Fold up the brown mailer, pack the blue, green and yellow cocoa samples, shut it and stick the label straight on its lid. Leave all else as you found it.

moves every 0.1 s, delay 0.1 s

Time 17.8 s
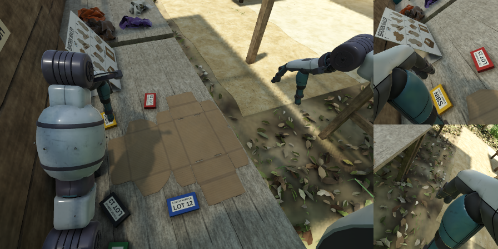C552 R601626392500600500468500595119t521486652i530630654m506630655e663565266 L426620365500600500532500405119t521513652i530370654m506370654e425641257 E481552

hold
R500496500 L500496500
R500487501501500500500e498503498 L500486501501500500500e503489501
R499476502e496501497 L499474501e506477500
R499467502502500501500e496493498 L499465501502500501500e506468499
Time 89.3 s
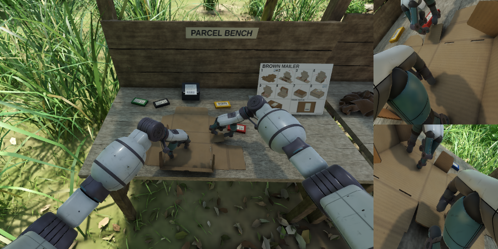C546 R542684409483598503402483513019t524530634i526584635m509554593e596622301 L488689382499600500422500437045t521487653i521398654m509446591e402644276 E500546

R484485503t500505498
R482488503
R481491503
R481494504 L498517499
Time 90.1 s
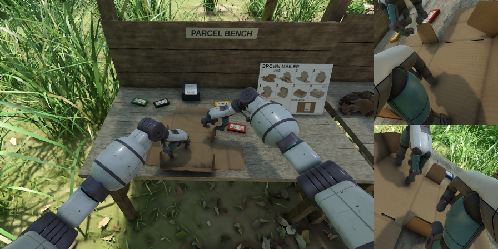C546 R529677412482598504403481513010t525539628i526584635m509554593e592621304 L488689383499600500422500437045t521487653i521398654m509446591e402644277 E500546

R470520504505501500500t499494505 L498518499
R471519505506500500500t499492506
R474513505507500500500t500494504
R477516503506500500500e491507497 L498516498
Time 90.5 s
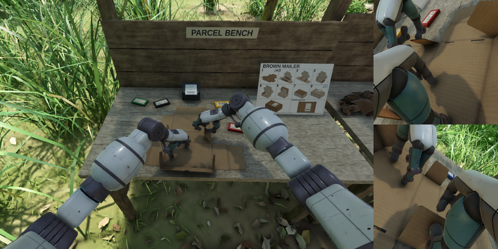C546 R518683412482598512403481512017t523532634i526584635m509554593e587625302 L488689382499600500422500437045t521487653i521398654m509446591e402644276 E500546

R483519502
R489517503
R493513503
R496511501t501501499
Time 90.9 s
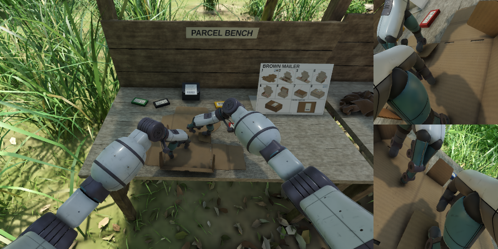C546 R512689413482597515403480512019t524530636i526584635m509554593e583627302 L488689382499600500422500437045t521487653i521398654m509446591e402644276 E500546

L498517499
R501504501t501502499
R506496501497500501500
R512488501493500501500t500502499
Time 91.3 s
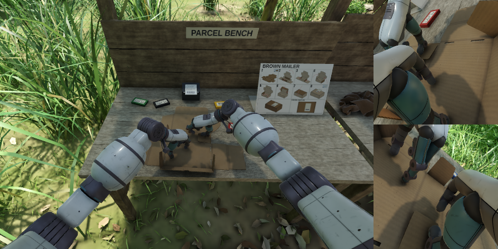C546 R513689413482597514403480512018t524531634i526584635m509554593e583627302 L488689382499600500422500437045t521487653i521398654m509446591e402644276 E500546

R517483502490500501500
R518486501488500501500t500501499
R518491501487500501500 L498517498
R517496501487499500500
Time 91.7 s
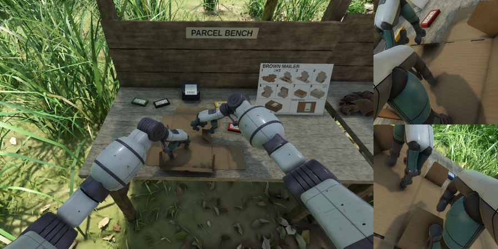C546 R520682412480598499403481515016t524533633i526584635m509554593e585622306 L488689382499600500422500437045t521487653i521398654m509446591e402644276 E500546

R514499502488498498500
R513502502491497496500
R512503502493496494500
R511503502494496494500t500499500
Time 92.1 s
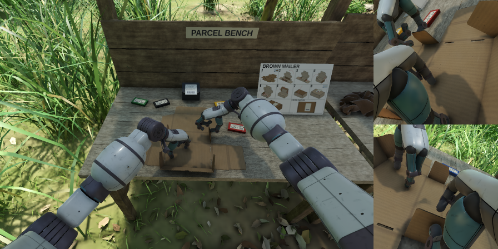C546 R526682411485598486402487514016t524533633i526584635m509554593e582615313 L488689382499600500422500437045t521487653i521398654m509446591e402644276 E500546

R510503502494496494500
R510504501494496494500
R511503502494496494500
R510503502494496494500
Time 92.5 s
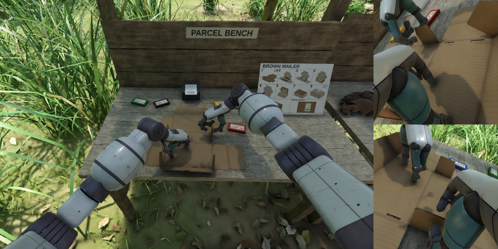C546 R530682411493597478401495509017t524532633i526584635m509554593e577609319 L488689382499600500422500437045t521487653i521398654m509446591e402644276 E500546

R506503502496497496500
hold
hold
hold
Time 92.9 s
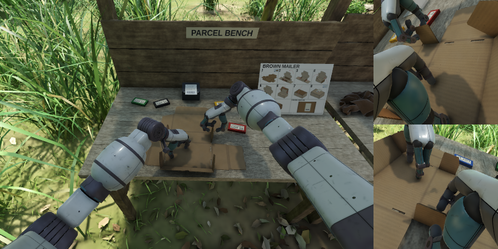C546 R532682411497597475400499506017t524532633i526584635m509554593e574606321 L488689382499600500422500437045t521487653i521398654m509446591e402644276 E500546

hold
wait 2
R499501501
hold
hold
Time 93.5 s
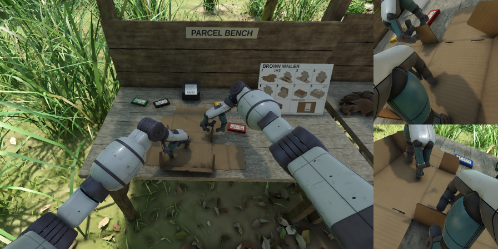C546 R532682411497597475400499506017t524532633i526584635m509554593e575606321 L488689382499600500422500437045t521487653i521398654m509446591e402644276 E500546

R500502501
hold
hold
Rt500503500i500497500
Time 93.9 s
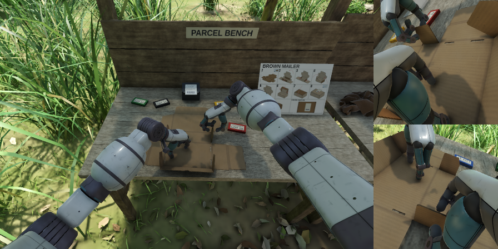C546 R532682410497597475400499506017t524532633i526584635m509554593e575607321 L488689382499600500422500437045t521487653i521398654m509446591e402644276 E500546

Rt500505500i500495500
hold
Ri501495500
Ri501495500
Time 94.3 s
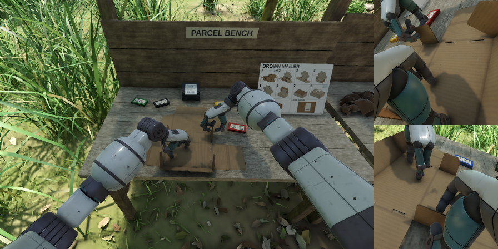C546 R532682410497597475400499506010t524537633i526579635m509554593e575607321 L488689382499600500422500437045t521487653i521398654m509446591e402644276 E500546

Rt500501500
Rt500502500i500495500
Rt500503500i500495500
Rt500504500
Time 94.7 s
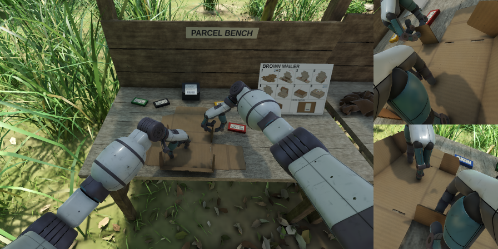C546 R532682410497597475400499506005t524539633i527573635m509554593e575607321 L488689382499600500422500437045t521487653i521398654m509446591e402644276 E500546

Rt500504500i501495500
Rt500504500i501495500
Rt500504500
Rt500504500i500496500
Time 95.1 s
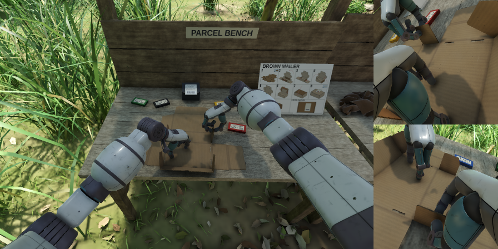C546 R532682410497597475400499506000t524543633i528567635m509554593e575607321 L488689382499600500422500437045t521487653i521398654m509446591e402644276 E500546

Rt500504500
Rt500501500
Rt501504497i501496497m500500498
Rt501510494i502490494m500499496
Rt502514492i503487491
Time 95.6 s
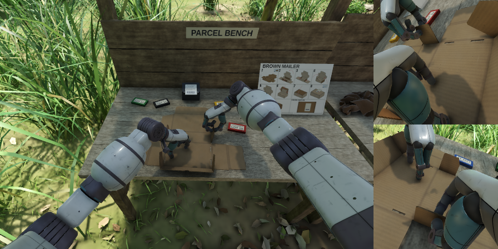C546 R532682410497597475400499506000t524545633i528566635m509554592e575607321 L488689382499600500422500437045t521487653i521398654m509446591e402644276 E500546

Rm500500496
Rt502514493i503486491m500500496
Ri503486492m500500496
Rm500500496
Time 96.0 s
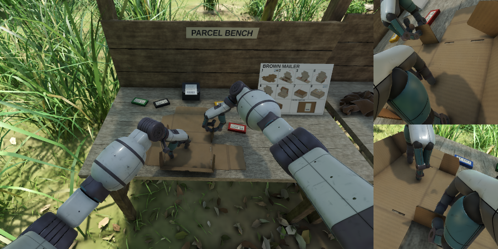C546 R532682410497597475400498506000t524547632i528566635m509554587e575607321 L488689382499600500422500437045t521487653i521398654m509446591e402644276 E500546

Rm500500496
hold
R502502501501500499500i503485491m500500496
R502500499503500499500
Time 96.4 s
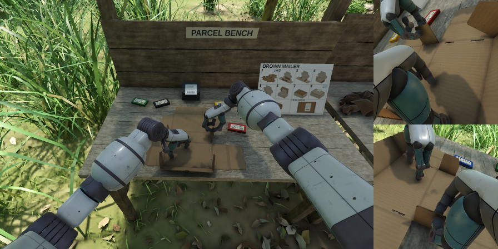C546 R532682410497597475400498506000t524547633i528566635m509554583e575607321 L488689382499600500422500437045t521487653i521398654m509446591e402644276 E500546

R502498496506500499500
R501495492509500499500m500501498
R500494488512500498500
R500493484515500498500e544521465
